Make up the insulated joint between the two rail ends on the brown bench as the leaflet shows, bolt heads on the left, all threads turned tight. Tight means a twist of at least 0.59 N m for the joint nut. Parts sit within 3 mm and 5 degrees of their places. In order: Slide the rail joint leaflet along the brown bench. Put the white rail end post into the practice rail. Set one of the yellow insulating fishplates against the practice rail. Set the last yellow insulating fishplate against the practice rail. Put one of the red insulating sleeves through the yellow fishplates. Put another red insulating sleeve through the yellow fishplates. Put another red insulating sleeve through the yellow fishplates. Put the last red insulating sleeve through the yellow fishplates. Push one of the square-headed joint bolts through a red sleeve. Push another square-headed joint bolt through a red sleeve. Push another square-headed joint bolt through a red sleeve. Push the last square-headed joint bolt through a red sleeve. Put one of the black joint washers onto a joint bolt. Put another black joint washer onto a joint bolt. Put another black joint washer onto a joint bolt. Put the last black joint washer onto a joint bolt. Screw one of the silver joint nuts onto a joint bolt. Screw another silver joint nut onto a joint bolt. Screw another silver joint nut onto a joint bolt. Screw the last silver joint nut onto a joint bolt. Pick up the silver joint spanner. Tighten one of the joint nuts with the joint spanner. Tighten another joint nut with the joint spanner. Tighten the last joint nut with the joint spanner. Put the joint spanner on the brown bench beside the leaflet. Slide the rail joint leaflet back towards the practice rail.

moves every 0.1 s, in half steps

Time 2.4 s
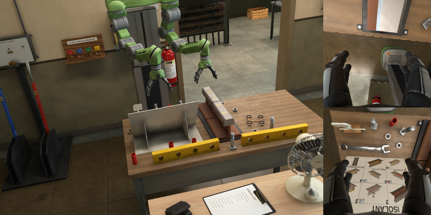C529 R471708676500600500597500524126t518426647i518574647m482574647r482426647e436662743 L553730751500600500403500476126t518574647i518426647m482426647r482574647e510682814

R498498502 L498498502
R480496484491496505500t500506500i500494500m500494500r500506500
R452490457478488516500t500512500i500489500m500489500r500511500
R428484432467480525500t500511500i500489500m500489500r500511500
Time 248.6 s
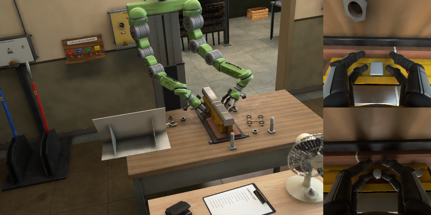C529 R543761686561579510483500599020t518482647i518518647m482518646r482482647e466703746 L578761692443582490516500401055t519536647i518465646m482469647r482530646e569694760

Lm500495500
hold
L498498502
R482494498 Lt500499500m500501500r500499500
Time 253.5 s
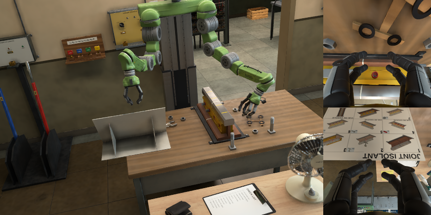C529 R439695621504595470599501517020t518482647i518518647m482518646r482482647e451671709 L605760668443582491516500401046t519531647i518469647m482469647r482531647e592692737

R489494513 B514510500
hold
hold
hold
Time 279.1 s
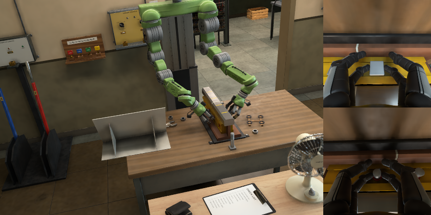C529 R548761662561579510483500599020t518482646i518518647m482518646r482482646e480707727 L579761667444582489516497401051t518534647i518467647m482476646r482523646e581693742

Lt500501500i500499500m500499500r500501500
Lt500502500i500498500m500499500r500501500
Lt500503500i500497500m500498500r500502500
Lt500504500i500496500m500498500r500502500
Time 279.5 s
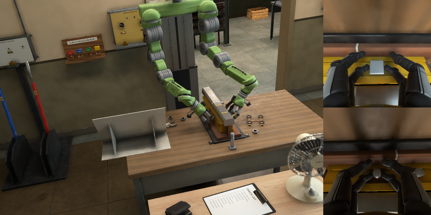C529 R548761662561579510483500599020t518482646i518518647m482518646r482482646e480707727 L579761666444582488516497401055t518536647i518465647m482474646r482526646e581693742

Lt500502500i500498500r500502500
Lt500499500i500501500m500494500r500507500
L510498505t500498500m500493500r500508500
L527496507m500494500
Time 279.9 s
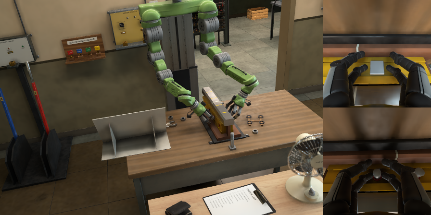C529 R548761662561579510483500599020t518482646i518518647m482518646r482482646e480707727 L580761667443582489516497401055t518536647i518464647m482468646r482533646e581693742

L531496507m500496500
L520496504
hold
hold
hold
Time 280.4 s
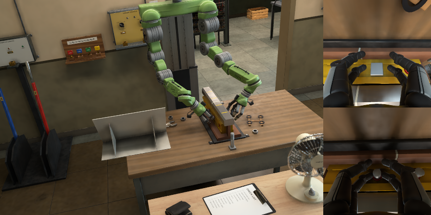C529 R548761662561579510483500599020t518482646i518518647m482518646r482482646e480707727 L584761667443582488516497401055t518536647i518465647m482465646r482534646e583693741

R470492497 L502496502t500499500
R439482492502502500500 L504496502t500491498i500513498m500512498r500488498
R415460485505518507500 L506496503t500498500i500502500m500502500r500498500
R407440483509536513500 L506496505t500494499i500508499m500508499r500492499
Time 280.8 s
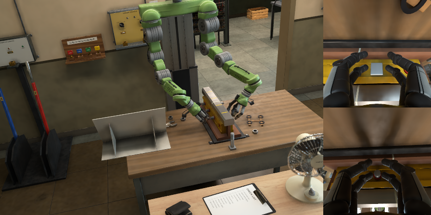C529 R540759660560579510485499599020t518482646i518518647m482518646r482482646e477707728 L584760667443582488516497401044t518531646i518471646m482471646r482529646e583692741

R405426480510556517500 L508494505t500501501i500498501m500498501r500503501
R407422483512568519500 L508494505r500502501
R409420483512574519500 L506496503m500497501
R413424481511570515500 L506498503
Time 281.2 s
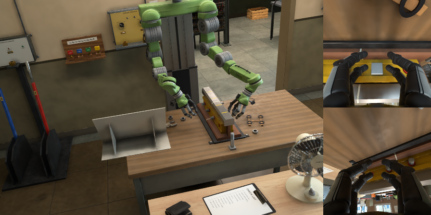C529 R519743655549586490532492594020t518482646i518518647m482518646r482482646e472704736 L586759668443582488516497401045t518531647i518470647m482470646r482530647e584692741

R427436483507554511500 L506498503i500499500
R445452488503534506500 L504496502
R469472493502518502500
L500498502
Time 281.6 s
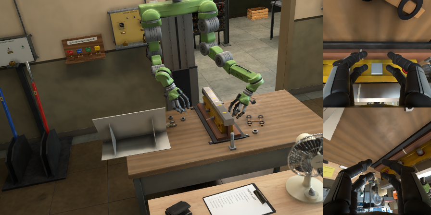C529 R507733652541589480557492582020t518482646i518518647m482518646r482482646e470701737 L587759668443582488516497401046t518531647i518469647m482470647r482531647e584692741

R496498502
hold
B501501500
B506505500
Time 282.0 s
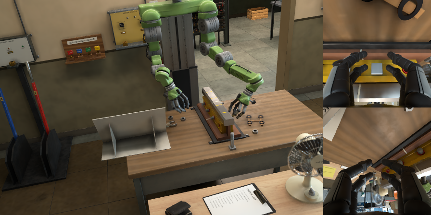C529 R507732652541589480558492581020t518482646i518518647m482518646r482482646e470700737 L587759668444582488516497401046t518531647i518469647m482470647r482531647e584692741

B514512501
B525522501
B534531501
B542538501
